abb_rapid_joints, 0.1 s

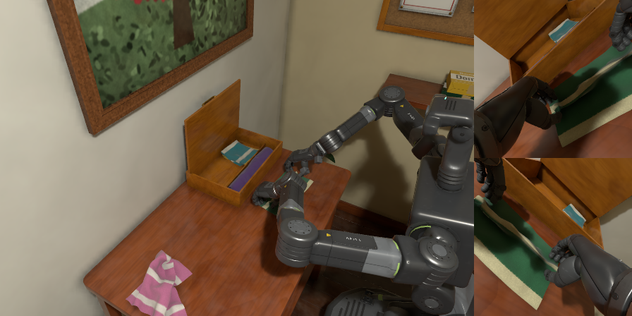R joints 116 51 -120 115 51 -52 78, 543 -199 18, 5 4 -100, 100 7 6, 27, tips 15 26 124, 21 68 125, 4 68 125, -13 68 121, -27 71 109. L joints 106 24 -106 98 55 -56 76, 573 8 20, 3 -8 -100, -96 26 -5, 27, tips 15 -25 124, 21 -68 125, 4 -68 125, -12 -69 122, -27 -71 109. Torso joints 183. Camera 237 894 982, 37 -69 -62, -88 -47 0
T_ROB_R: MoveAbsJ [116.4,51.1,-120.3,114.9,51.2,-51.9,78.2], vmax, fine, tool0;
T_ROB_R: g_MoveTo 26.7;
T_ROB_R: Set_thumb [15.0,26.2,124.0];
T_ROB_R: Set_index [20.8,68.2,125.1];
T_ROB_R: Set_middle [4.2,67.7,124.7];
T_ROB_R: Set_ring [-12.6,68.4,121.5];
T_ROB_R: Set_little [-27.4,70.5,109.4];
T_ROB_L: MoveAbsJ [105.5,24.3,-106.1,98.2,55.1,-55.5,75.6], vmax, fine, tool0;
T_ROB_L: g_MoveTo 27.4;
T_ROB_L: Set_thumb [14.9,-25.4,124.4];
T_ROB_L: Set_index [21.1,-68.1,125.2];
T_ROB_L: Set_middle [3.7,-67.5,125.3];
T_ROB_L: Set_ring [-12.3,-68.7,121.6];
T_ROB_L: Set_little [-27.3,-70.6,109.1];
Set_torso [182.9];

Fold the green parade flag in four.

T_ROB_R: g_MoveTo 19.7;
T_ROB_R: Set_thumb [15.0,30.2,124.0];
T_ROB_R: Set_index [20.8,64.2,125.1];
T_ROB_R: Set_middle [4.2,63.7,124.7];
T_ROB_R: Set_ring [-12.6,63.4,121.5];
T_ROB_R: Set_little [-27.4,65.5,109.4];
T_ROB_L: g_MoveTo 18.5;
T_ROB_L: Set_thumb [14.9,-30.4,124.4];
T_ROB_L: Set_index [21.1,-63.1,125.2];
T_ROB_L: Set_middle [3.7,-62.5,125.3];
T_ROB_L: Set_ring [-12.3,-63.7,121.7];
T_ROB_L: Set_little [-27.3,-65.6,109.1];
